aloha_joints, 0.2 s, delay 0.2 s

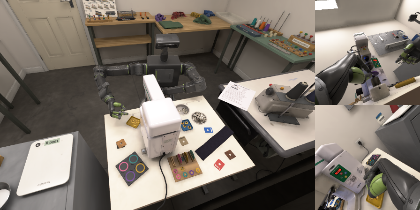R joints 116 75 -108 97 135 -17 46, 580 -288 859, 35 92 -17, 94 -35 0, 0, tips 21 44 80, 17 48 125, 6 44 74, -10 40 66, -22 39 60. L joints 104 3 -112 114 -22 -100 117, 483 -128 835, 92 -36 -14, -15 0 -99, 0, tips 15 -42 124, 17 -54 125, 6 -44 65, -10 -42 57, -22 -41 52. Torso joints 53. Base. Camera 1123 -178 1515, -67 9 -73, 9 100 4
[1.820, 0.051, -1.958, 1.985, -0.383, -1.751, 2.041, 0.00, 0.015, -0.042, 0.124, 0.017, -0.054, 0.125, 0.006, -0.044, 0.065, -0.010, -0.042, 0.057, -0.022, -0.041, 0.052, 2.018, 1.306, -1.892, 1.696, 2.355, -0.293, 0.803, 0.00, 0.021, 0.044, 0.080, 0.017, 0.048, 0.125, 0.006, 0.044, 0.074, -0.010, 0.040, 0.066, -0.022, 0.039, 0.060, 0.053, 0.000, 0.000, 0.000]

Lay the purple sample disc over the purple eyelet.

[1.758, 0.067, -1.922, 1.962, -0.437, -1.716, 1.998, 0.00, 0.016, -0.048, 0.122, 0.018, -0.047, 0.123, 0.006, -0.044, 0.064, -0.010, -0.043, 0.057, -0.021, -0.041, 0.052, 2.018, 1.305, -1.891, 1.695, 2.356, -0.293, 0.804, 0.00, 0.021, 0.044, 0.080, 0.017, 0.048, 0.124, 0.006, 0.043, 0.075, -0.010, 0.040, 0.066, -0.022, 0.039, 0.060, 0.052, 0.000, 0.000, 0.000]
